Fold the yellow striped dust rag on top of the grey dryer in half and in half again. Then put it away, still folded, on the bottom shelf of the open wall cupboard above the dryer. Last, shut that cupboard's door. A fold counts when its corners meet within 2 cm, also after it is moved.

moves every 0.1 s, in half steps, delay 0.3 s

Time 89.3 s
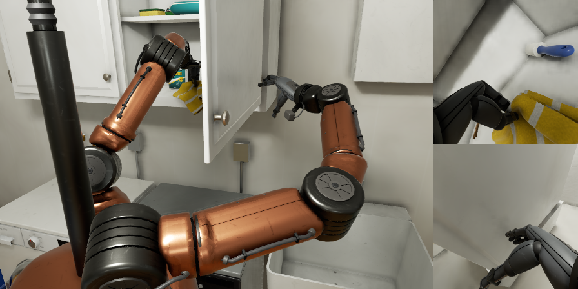C519 R539549470456557569468418548081t513489603i518589604m503589606r489590602e547572362 L480551570510593534474536410002t512477604i515461604m504462605r490462602e466520455

L515518548516500496500
L513518546514500496500
L513520546512500495500
L512520543512502495500
L509516534509502497500
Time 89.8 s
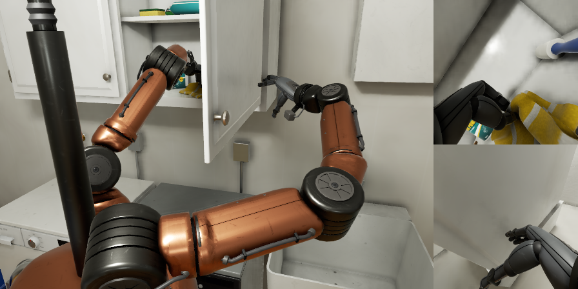C519 R539549470456557569468418548081t513489603i518589604m503589606r489590602e547572362 L485554586514586550476551418002t512476604i515461604m504462605r490462602e465526465

L504510520507500498500
hold
hold
hold
hold
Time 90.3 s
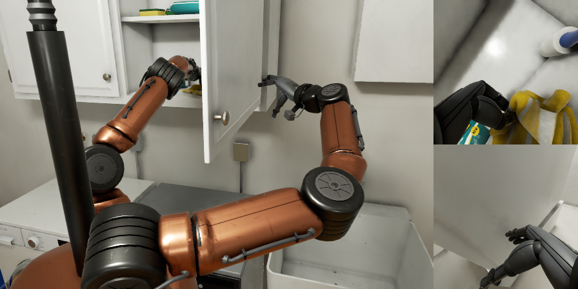C519 R539549470456558569468418548081t513489603i518589604m503589606r489590602e547572362 L488557595517581556477559422002t512476604i515461604m504462605r490462602e463535474

hold
hold
L497504497
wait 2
L500500500
L501498504t502490498i502503499m499498500r499494501
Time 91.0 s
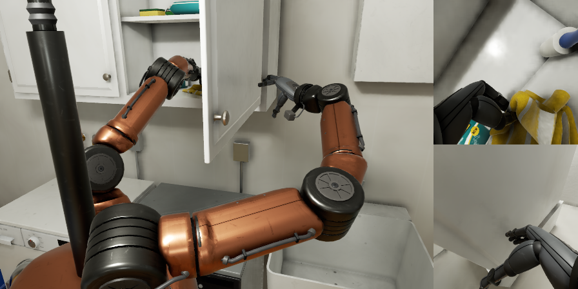C519 R539549470456557569468418548081t513489603i518589604m503589606r489590602e547572362 L487558595517581556477559422002t512476604i515461604m504462605r490462602e463535474

L500498506t501501500i503490502m499485502r499483502
L500498506t501510500i502477501m500477500r498476500
L500496506t500513500i501476500m500475500r501482500
L501496504t500510500i501482499m500486499r502492499
L503498505t500504500i500492500m500494499r501494499
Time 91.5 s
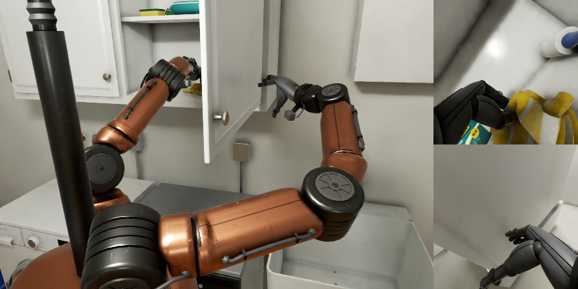C519 R539549470456557569468418548081t513489603i518589604m503589606r489590602e547572362 L488557596517581556477559422009t513476604i517456605m503453606r488451604e464536475

L502498507i500498500
L500498506
L500498506
L500496506
L501494504
